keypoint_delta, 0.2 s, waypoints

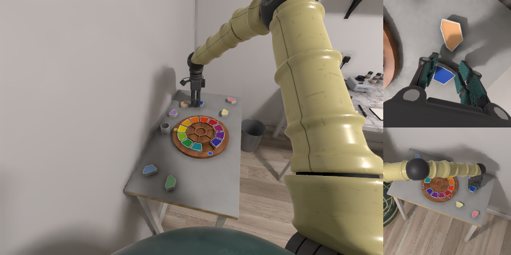R 23 575 812, 1 100 0, 3 0 100, 48. Base. Camera 608, 0 70 71, 100 0 0

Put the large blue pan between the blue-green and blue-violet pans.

R500498500501501508500501494 B500500500
